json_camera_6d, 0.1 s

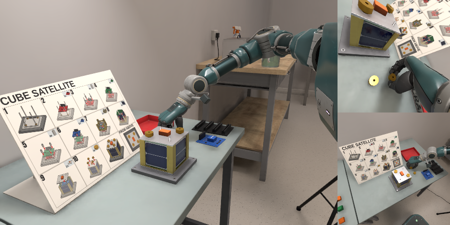R 7 102 991, 0 95 31, -91 12 -39, 20, tips 14 29 124, 24 63 125, 6 65 125, -10 43 56, -22 41 51. Base. Camera 420, -1 -95 -31
{"arm": {"position": [0.007, 0.102, 0.991], "rotation": [0.409, 0.286, -0.866, -0.912, 0.124, -0.390], "gripper": 0.020, "thumb": [0.014, 0.029, 0.124], "index": [0.024, 0.063, 0.125], "middle": [0.006, 0.065, 0.125], "ring": [-0.010, 0.043, 0.056], "little": [-0.022, 0.041, 0.051]}, "base": [0.000, 0.000, 0.000]}

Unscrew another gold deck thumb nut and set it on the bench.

{"arm": {"position": [0.008, 0.103, 0.991], "rotation": [0.410, 0.285, -0.866, -0.912, 0.126, -0.390], "gripper": 0.028, "thumb": [0.015, 0.024, 0.124], "index": [0.024, 0.069, 0.125], "middle": [0.006, 0.070, 0.125], "ring": [-0.010, 0.042, 0.057], "little": [-0.021, 0.041, 0.052]}, "base": [0.000, 0.000, 0.000]}
